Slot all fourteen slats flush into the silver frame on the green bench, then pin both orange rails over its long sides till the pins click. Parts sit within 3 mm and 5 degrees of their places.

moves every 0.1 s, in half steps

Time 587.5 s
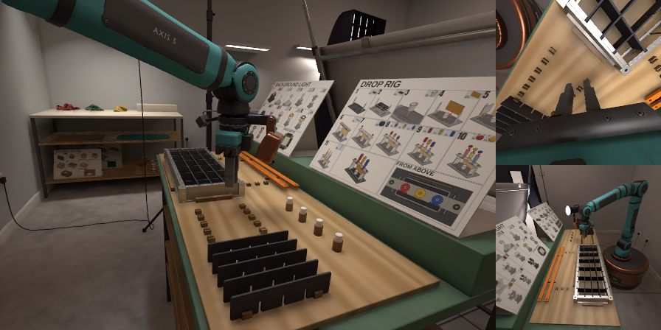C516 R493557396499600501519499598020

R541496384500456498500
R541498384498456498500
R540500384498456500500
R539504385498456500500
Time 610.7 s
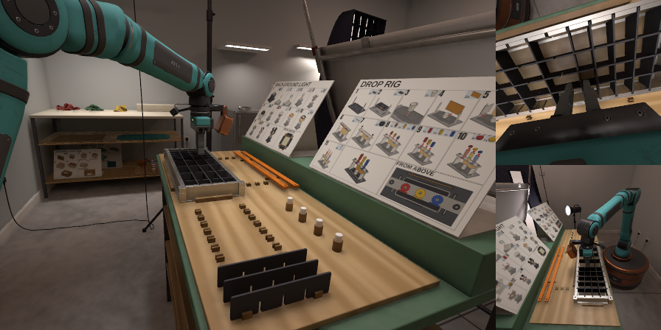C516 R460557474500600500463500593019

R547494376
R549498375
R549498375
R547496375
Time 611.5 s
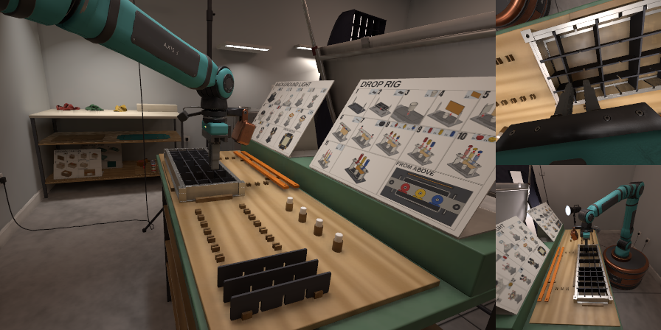C516 R478557429500600500463500593019

R549496375
R548496377
R548498377
R547498376
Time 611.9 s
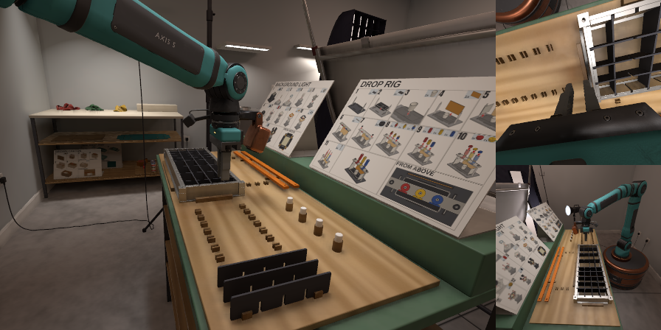C516 R487557407500600500463500593019

R547496375
R549498375
R549498377
R548498377
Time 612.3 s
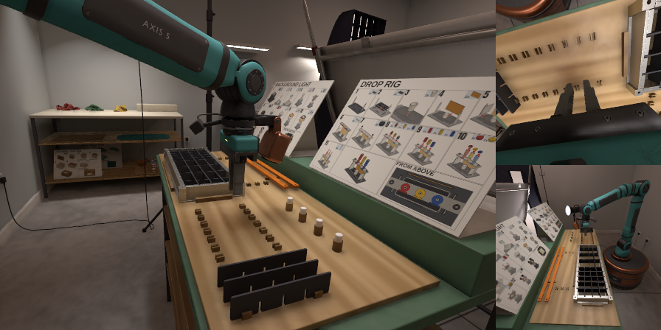C516 R496557384500600500463500593019

R548498377
R548496377
R548498377
R548502377
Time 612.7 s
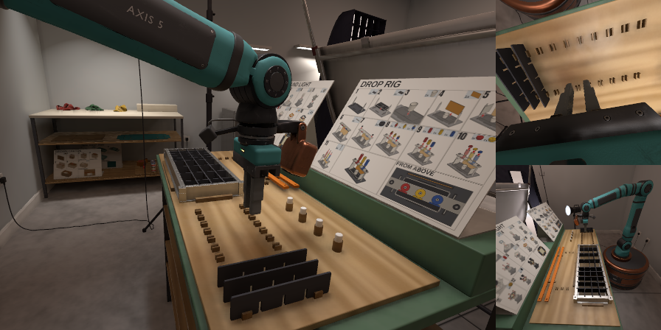C516 R505557362499600500463499593019

R545508387
R540514400
R529522427
R518524453
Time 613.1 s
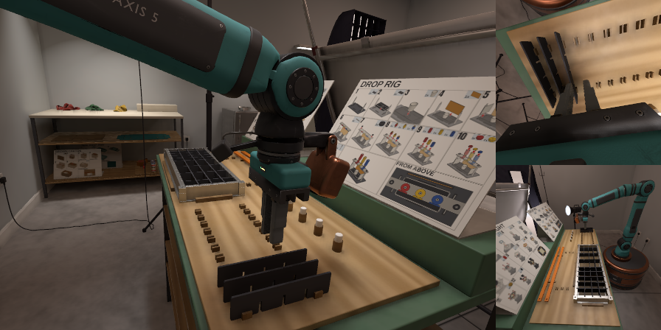C516 R511559345500600501463499593019

R509518478
hold
hold
hold
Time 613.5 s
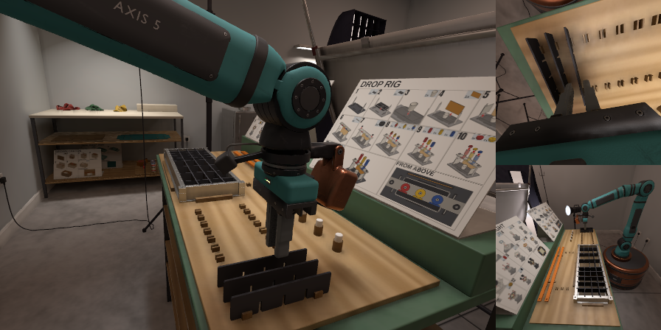C516 R513562340500600500463500593019

hold
hold
R497498501
hold
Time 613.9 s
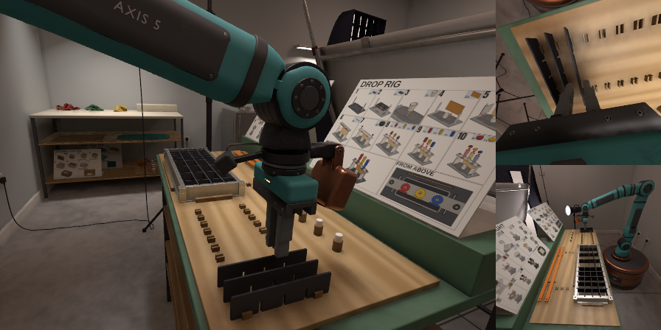C516 R513562340500600500463500593019

R497498501
hold
hold
R498512499
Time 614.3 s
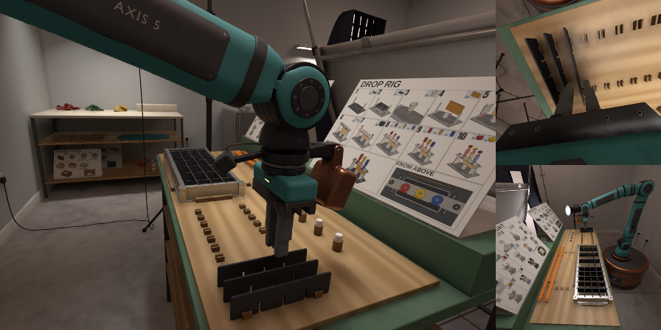C516 R513562341500600500463500593019

R498524499
R500532500
R499528502
R497518501
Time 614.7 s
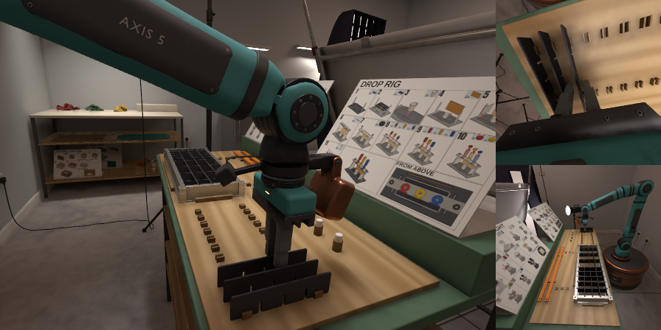C516 R513567341500600500463500593019

hold
hold
R498498499502500501480
hold
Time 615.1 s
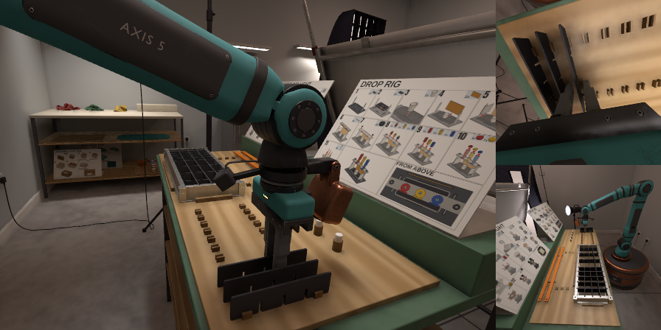C516 R513568341500600500463500593019

hold
hold
hold
hold
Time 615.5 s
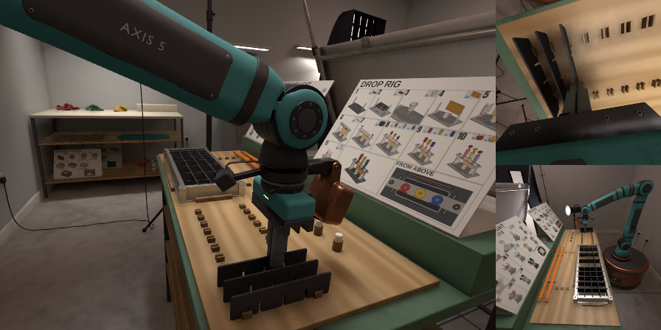C516 R513568341500600500463499593001

R500470500
R499440504
R489416523501500498500
R478412549
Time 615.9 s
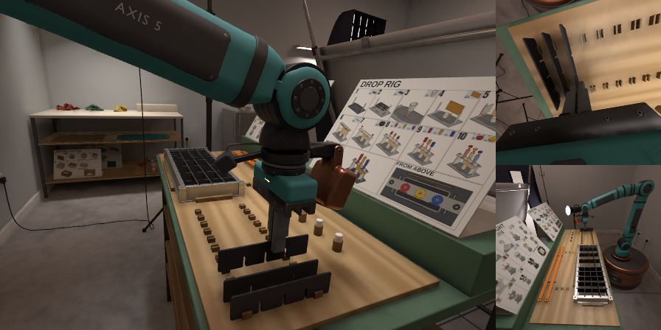C516 R513560342500600501463499593001

R466434581
R459462604
R452486616500500500500
R450496620
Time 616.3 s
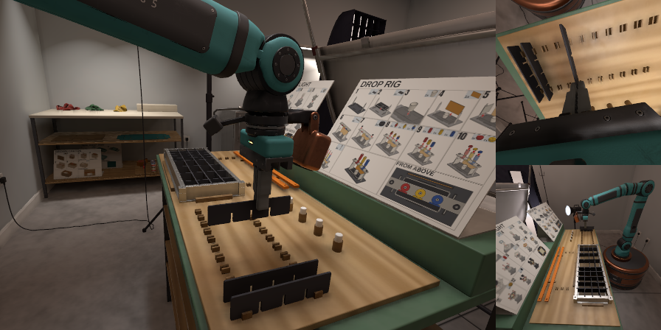C516 R506551359501600500463500593001

R450498622503500499500
R449498622
R450498622503500499500
R450500620
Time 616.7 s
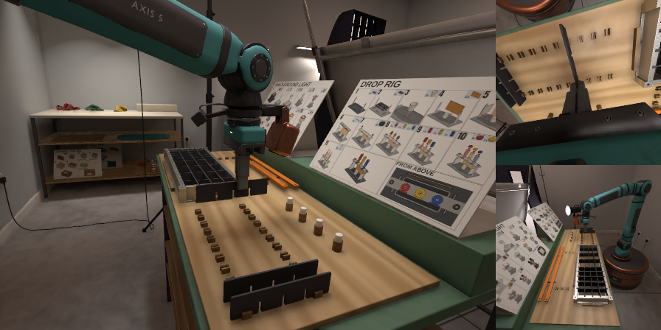C516 R497551381502600500463501593001

R452500621
R452500621
R451500623503500499500
R450500620
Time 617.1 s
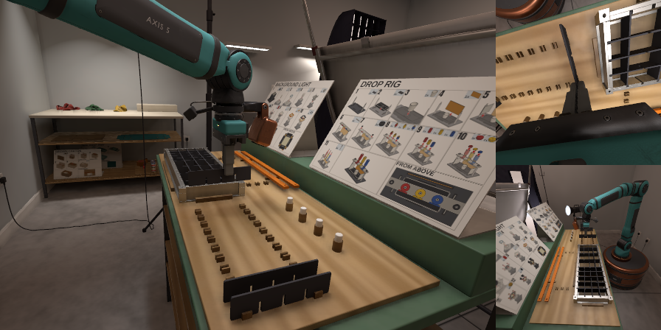C516 R488551404502600500463501593001

R450498620
R450498620
R452500621503500499500
R452500621
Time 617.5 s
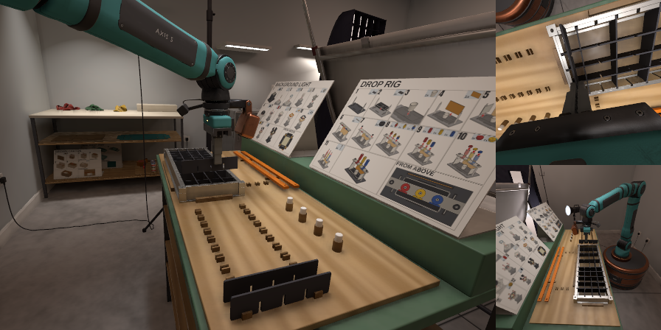C516 R479551426503600501463501593001

R452498621
R452498621
R453500619
R452502616
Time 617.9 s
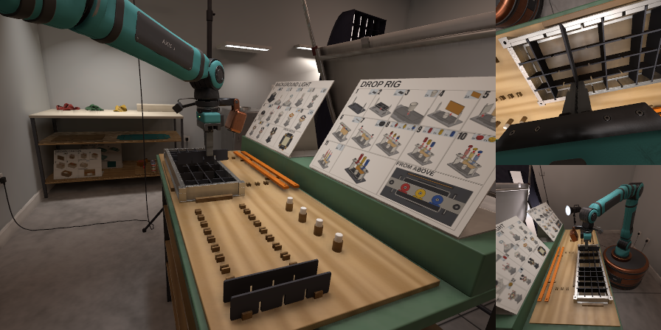C516 R471551448504600501463500593001

R454506609501500498500
R460512596
R470518570
R482520545
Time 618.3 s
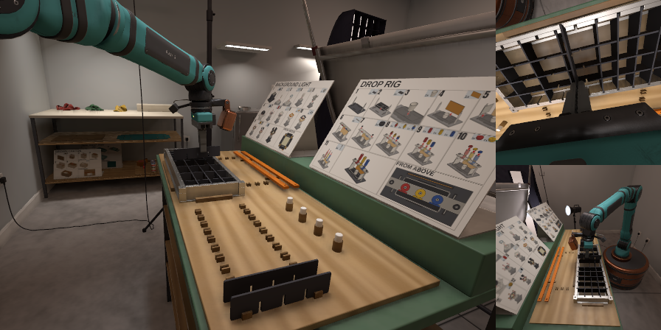C516 R463554467505600501463501593001

R493514519
hold
hold
R499498497
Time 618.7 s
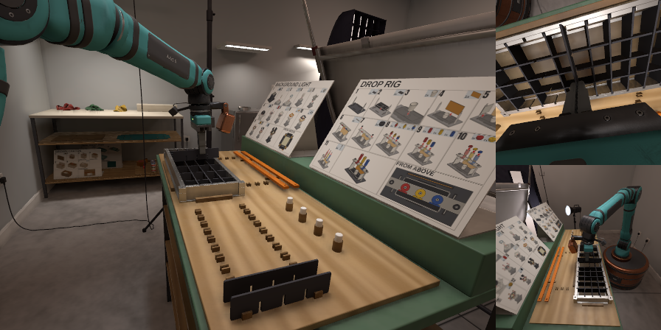C516 R462556469504600501463500593001

hold
hold
hold
R500496496
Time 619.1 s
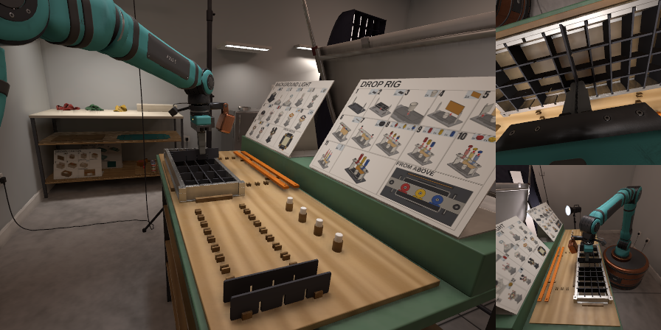C516 R462556470504600501463500593001

hold
hold
hold
R501500496
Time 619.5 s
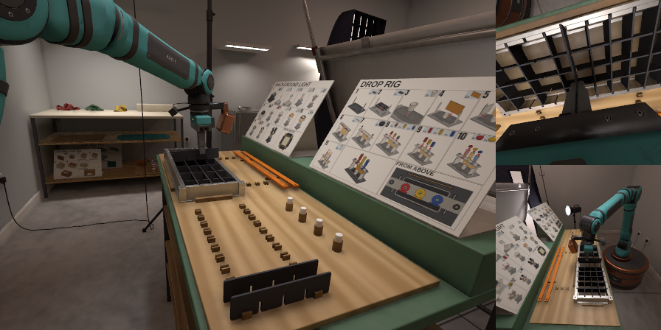C516 R462556469504600501463500593001

R501504496
R500508496
R499510497503500499500
R497506497
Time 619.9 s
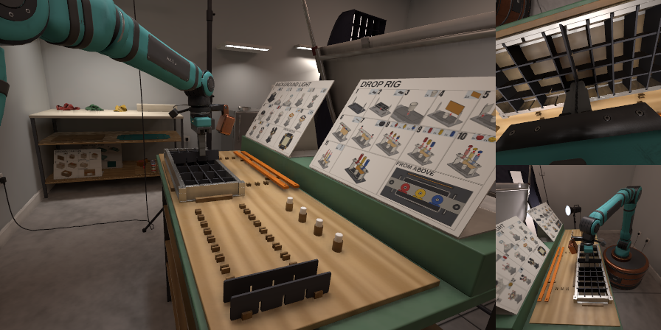C516 R462558469504600502463500593001

R495502496500500500500
R495502496499500504500
R497506497497500507500
R501510498497500507500
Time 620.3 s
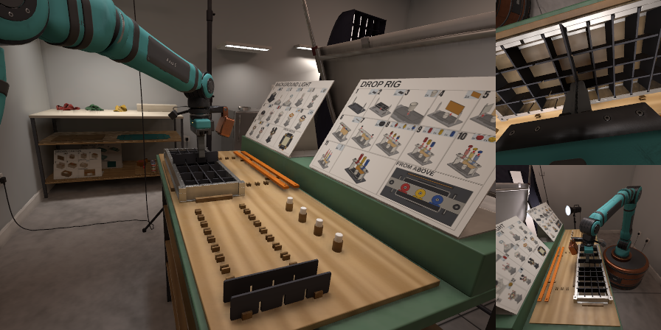C516 R462559469503600501463500593001

R503516499498500506500
R503518499499500504500
R501520498
R499522497
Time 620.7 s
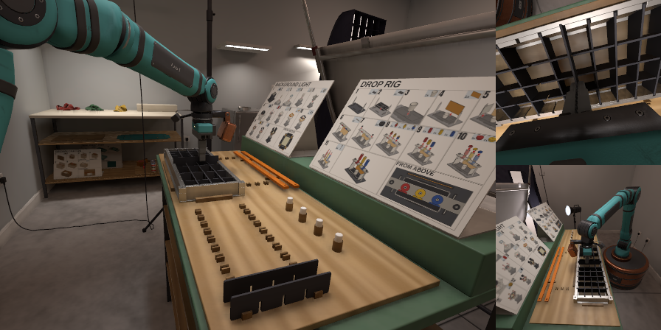C516 R462563469500600500463500593001

R499524497
R499522497
R499518497
hold
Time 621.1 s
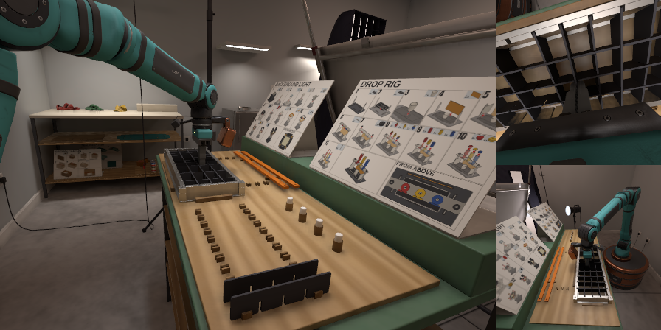C516 R462567469500600500463500593001

hold
R501500498
hold
hold
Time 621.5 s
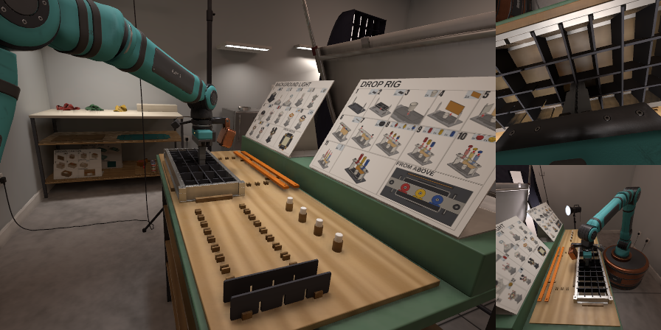C516 R462567469500600500463500593001

R499500497500500500518
hold
hold
hold
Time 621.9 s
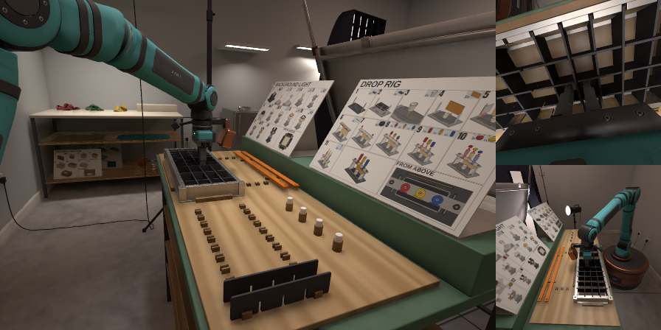C516 R462568469500600500463500593019

hold
hold
R501468496
R505442487
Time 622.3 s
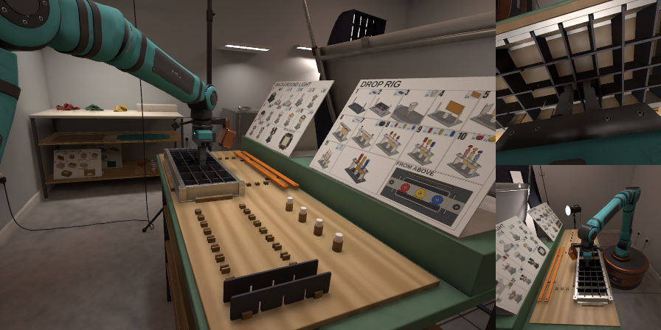C516 R462567469500600500463500593019

R518432454
R531446416
R542468388
R546484378
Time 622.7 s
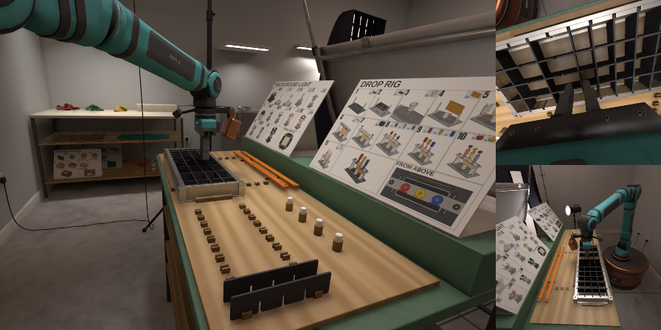C516 R467557457499600500463500593019

R547494375
R547498375
R548496375
R547498375
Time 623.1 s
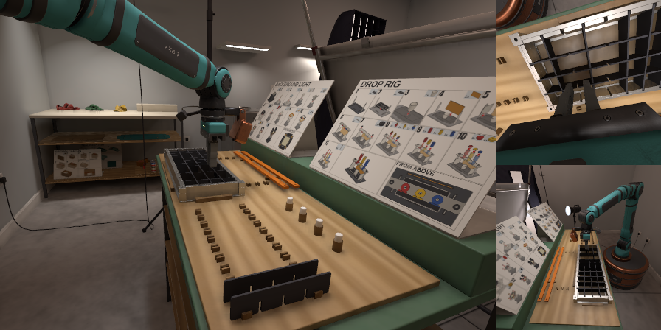C516 R476557434499600500463499593019

R549496375
R549498375
R549496375
R548498373
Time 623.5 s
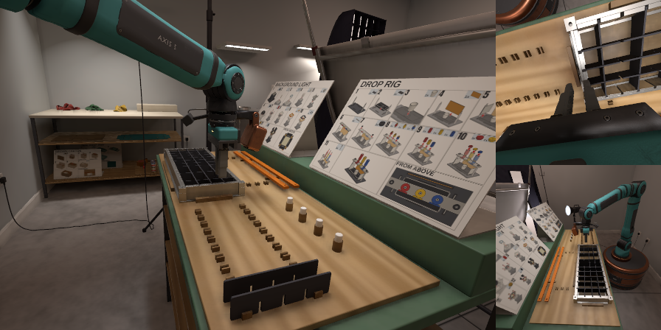C516 R485557412499600500463499593019

R548498373
R550496374
R549496375
R549498375
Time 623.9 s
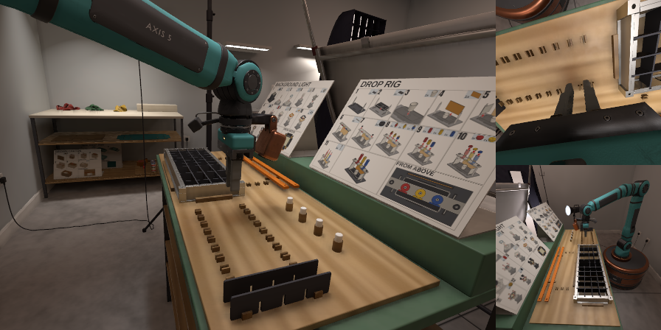C516 R494557389499600501463499593019

R549498375
R549498375
R549496375
R547498375
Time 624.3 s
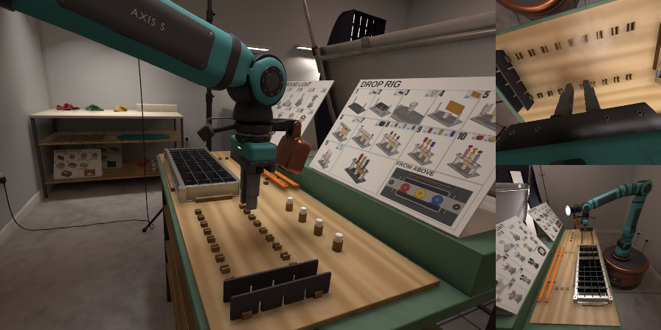C516 R502557369499600501463499593019

R549500375
R549502377
R546508385
R540514398
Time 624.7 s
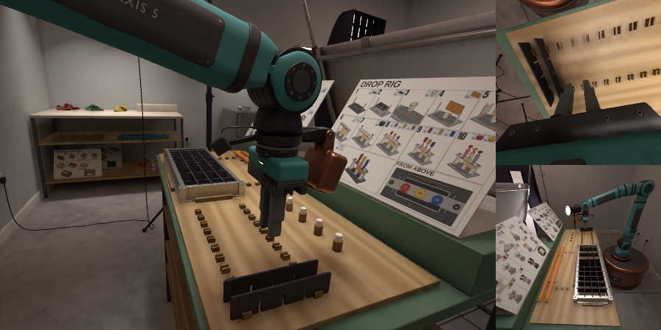C516 R512557344499600501463499593019

R529522426
R519524452
R509518478
R504508491
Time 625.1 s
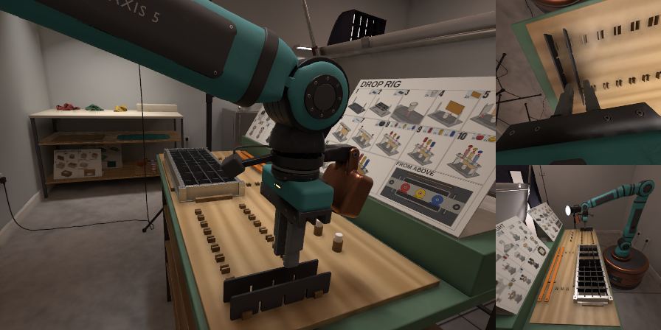C516 R516562333499600500463499593019

hold
hold
hold
hold
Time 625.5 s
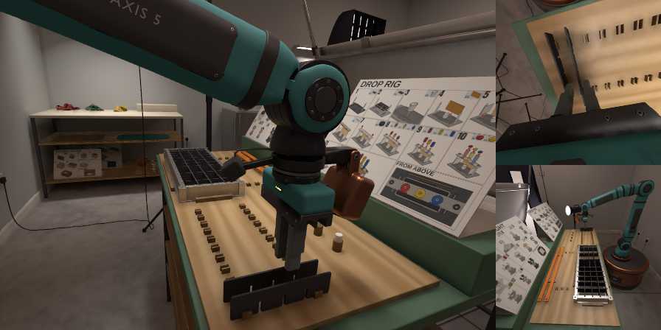C516 R516562333500600500463500593019

hold
R497498503
hold
hold
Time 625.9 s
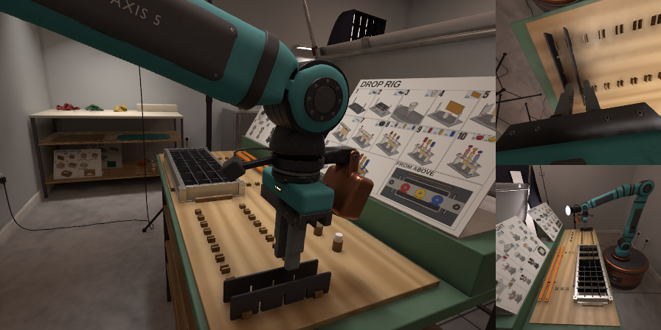C516 R516562333500600500463500593019

hold
R498512499
R498524499501500498500
R498532499
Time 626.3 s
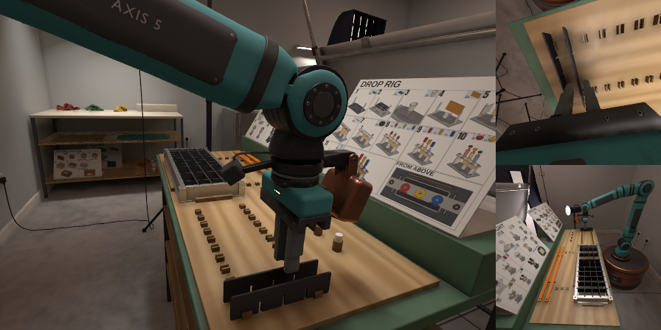C516 R516564333500600500463500593019

R497528501
R499516502
R498506499
R498500499
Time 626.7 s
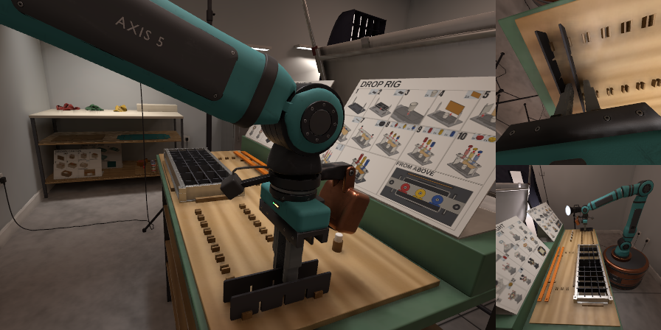C516 R516568334500600500463500593019

R498498499500500500480
hold
hold
R498498499
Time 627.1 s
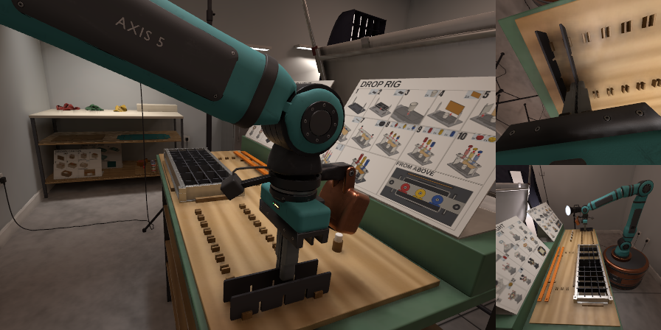C516 R516568334500600500463500593001

hold
hold
R498470499
R497440503
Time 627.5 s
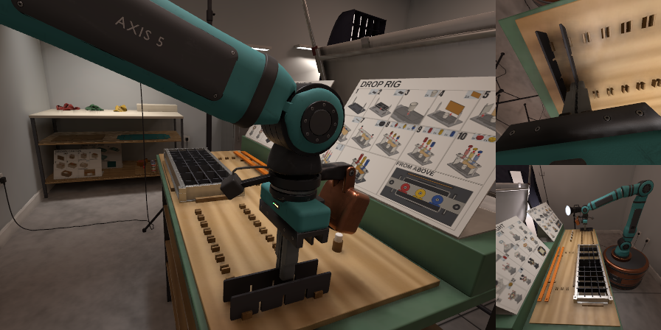C516 R516568334500600500463500593001

R489414523
R478412551
R467436584
R458462606501500498500
